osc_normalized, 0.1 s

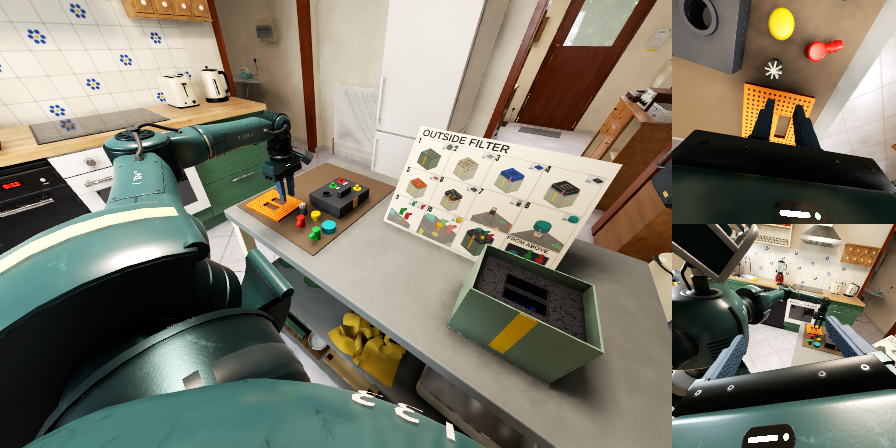R 332 -126 423, -36 93 -7, 86 36 36, 110. L 381 619 81, 0 -1 -100, -97 -23 0, 27. Base. Head 48 39. Camera 87 64 455, 52 58 -63, 74 -67 0

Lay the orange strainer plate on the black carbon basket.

[0.000, 0.000, 0.000, 0.000, 0.000, 0.000, -1.00, -0.031, 0.110, -0.054, 0.000, 0.000, 0.000, 0.52, 0.000, 0.000, 0.000, 0.000, 0.000]
